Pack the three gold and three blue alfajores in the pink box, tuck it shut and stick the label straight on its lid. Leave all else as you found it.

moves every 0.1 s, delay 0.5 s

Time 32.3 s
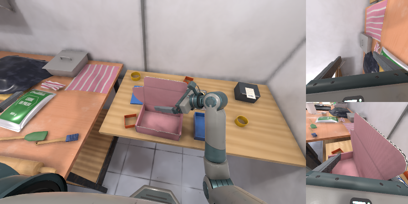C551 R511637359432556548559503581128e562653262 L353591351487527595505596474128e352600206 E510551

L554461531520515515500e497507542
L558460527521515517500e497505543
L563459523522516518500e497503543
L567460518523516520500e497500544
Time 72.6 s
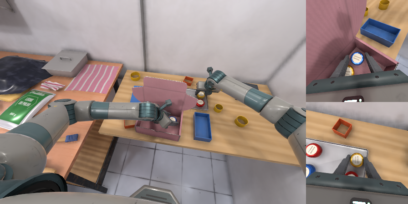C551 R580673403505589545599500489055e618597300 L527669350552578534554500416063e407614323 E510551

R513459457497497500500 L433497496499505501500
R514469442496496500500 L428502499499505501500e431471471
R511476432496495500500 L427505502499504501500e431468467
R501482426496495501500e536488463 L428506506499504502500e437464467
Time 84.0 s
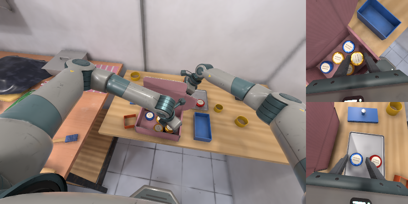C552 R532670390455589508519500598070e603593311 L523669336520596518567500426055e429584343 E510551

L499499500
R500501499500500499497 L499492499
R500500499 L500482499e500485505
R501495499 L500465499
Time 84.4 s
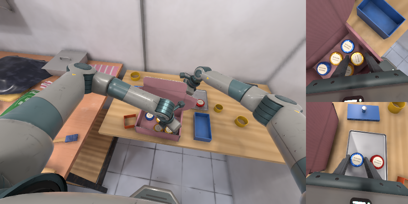C551 R531673390455589508519501598056e601594311 L523673336520596518567500426063e430587342 E510551

R502487498 L499452500
R504475498 L497441501
R506463497 L493438501500499499493e489462507
R506452497 L485446503499491492500e467473501
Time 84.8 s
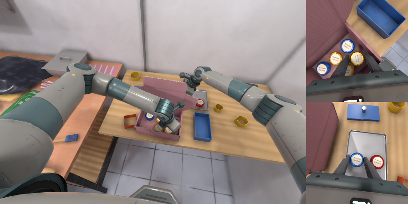C551 R532673390455589508519500598055e601594311 L523673336520596518567500426063e429587342 E510551

R506445496 L476457507498482484494
R502438497500504500500 L467470510495474476500
R496433496500507499500 L461476513492471472493
R491430495499511498500 L458480513488470469500
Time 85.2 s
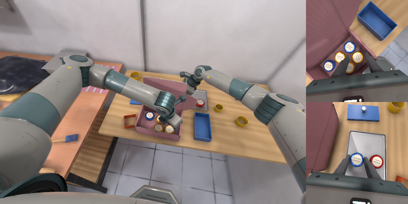C552 R532671390456589508519500598055e603593311 L523661336521596519567500426063e429578344 E510551

R488428493499512498500 L457480513485470468493e400518447
R486428491499512498500 L457480511480471467500e403511440
R484429488499512498500 L458479511476473466494e411503436
R482431485499512498500 L459478511471475467500e421495437
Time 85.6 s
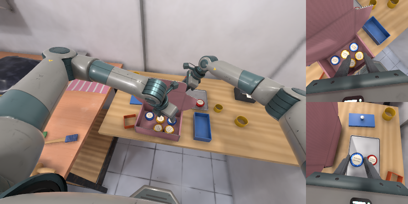C551 R534655389456589509520500598055e608585311 L517646338530593521577489437050e414573343 E510551

R481434483499511498500 L461477512469477467500e435489442
R480442481499510498500 L465477512469481471500e451488452
R481450481499509498500 L470479512470484475500e465498460
R482457481498508499500 L474480513471487478500e476510466
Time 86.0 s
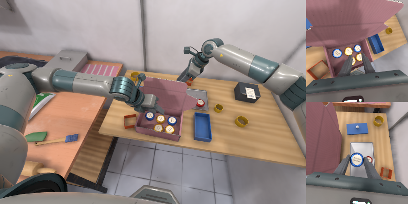C551 R531630388460590515534500594055e613570313 L502639342556580521582450473030e377579323 E510551

R481460478498508499500 L476480514469489479500e485525469
R479461474498508499500 L477478515465490479500e492534473
R475461469499509498500 L478475518461492478500e500536481
R469464462499510498500 L480472523454493477500e509532495
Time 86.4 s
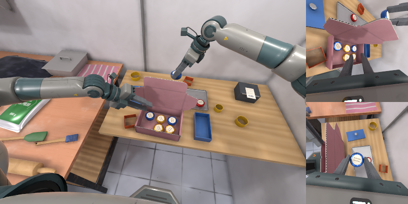C551 R526612384464591518544499590055e613561314 L492633345575565514564424508030e362576309 E510551

R464470455499511498500 L484468529448496477500e520530510
R461484449498512498500 L490467535442499478500e531527526
R460500447498512498500 L495467538441502480500e540526536
R462521450498512498500 L500472535446505484500
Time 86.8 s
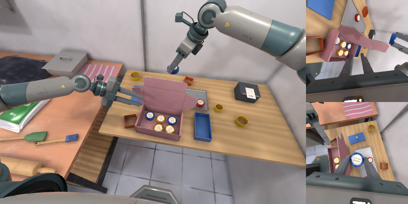C551 R519599377467592520552500585055e611552316 L483627350587549506542420542030e355581298 E510551

R466537456498512499500 L502478528456506488500
R472551463498512499500 L503486517472505493500
R478560470497512499500 L502492507
R483565477498512499500e477535510
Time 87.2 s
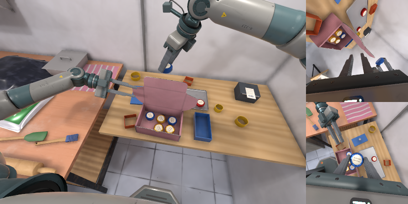C551 R507590363472593523563499577055e604542319 L477618360597522489520452586030e362592301 E510551

R487568483498512499500
R490570488498512499500
R492572491498512499500
R495572495498512499500
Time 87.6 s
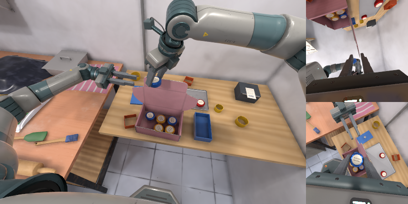C552 R497601349478594525573499568055e595547323 L476611369598501479521492597030e371596309 E510551

R496571496498512499500
R498562497498511499500
R498549498499508499500e488531497
R499530498
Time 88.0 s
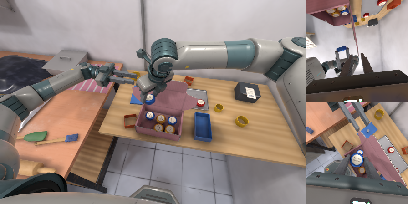C551 R493620344482595525581500559055e590556325 L476610369598500478522494597030e371596310 E510551

R500514499500502500500
hold
hold
hold
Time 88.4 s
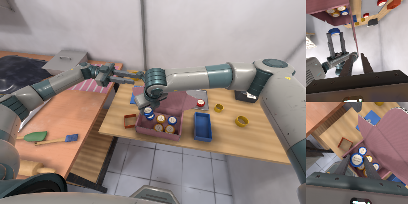C551 R491645343487596524588500547055e584574324 L476611369598500478522494597030e371596309 E510551

R501499499
hold
R502499499 L502499499
hold
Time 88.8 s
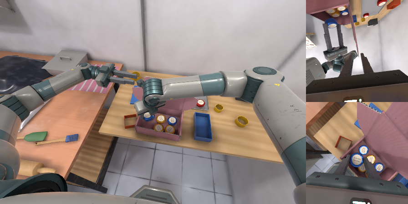C551 R490651343488596524590500544055e583576324 L476611369598500478522494597030e371596309 E510551

L502499498
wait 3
R501501498
R501511498500501500500
R501523498500502500500
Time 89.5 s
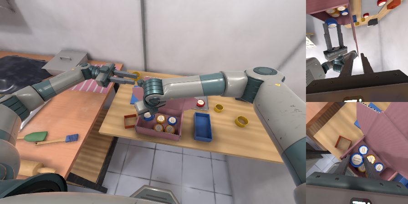C551 R491651343488596524590500544055e583576324 L477611369598500478522494597030e371596309 E510551

R501536499500503500500
R501543499500503500500
R501543499
R501539499
R501530498
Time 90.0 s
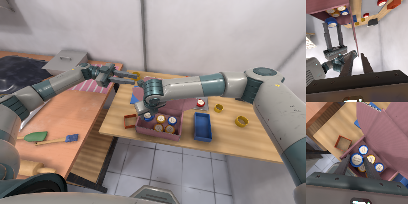C551 R491652343488596524590500544055e583576324 L477611369598500478522494597030e371596309 E510551

R501522498
R500513499
R500507499501500500508
R500504499
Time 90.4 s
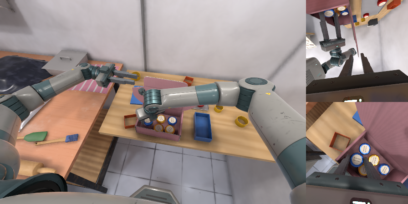C551 R491667343489596524591500541055e582587321 L477611369598500478522494597030e371596309 E510551

hold
R501501499
R501498499e499495502
R501491499e500492503
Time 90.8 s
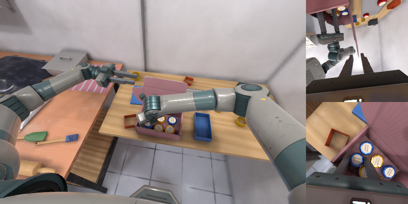C551 R491673343489596525591500541056e581590320 L477611369598500478522494597030e371596309 E510551

R501481499
R501466498
R501451498
R503439498
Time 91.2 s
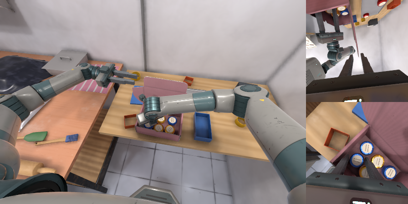C551 R491674343489596525591500541063e581591319 L477611369598500478522494597030e371596309 E510551

R507432497499499500494e510459509
R516432493498495501500e523455505
R526434489497489502495e537455499
R535438485497485504500e551458491
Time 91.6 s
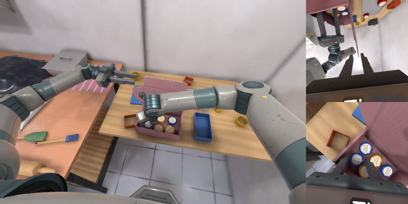C551 R491668343489596525591500541063e582588321 L477611369598500478522494597030e371596309 E510551

R542440484498483505494
R547442484499482506500
R550445485500482507495
R553448488502481508500
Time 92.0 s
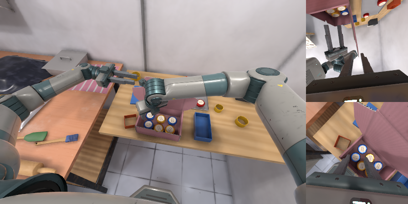C551 R493647342488596524590501543052e585576323 L477611369598500478522494597030e372596309 E510551

R556452492504481509494
R560458498506481510500
R563466504507482510500e571493438
R566477511509481511500
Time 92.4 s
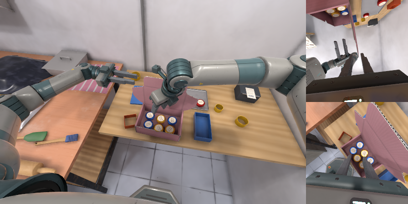C551 R506628338479596520581506559041e602563320 L477611369598500478522494597030e371596309 E510551

R567489518510481511500
R565504523512481512500
R561518526513481512500 L501499499
R554532526515480512500
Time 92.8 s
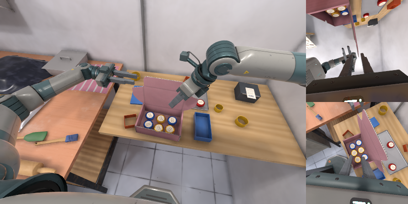C551 R523614337465592518566510575035e626557306 L476611369598500478522494597030e371596309 E510551

R547542523516480512500
R536544518515482511500
R526539513513486509500
R515526507509491506500
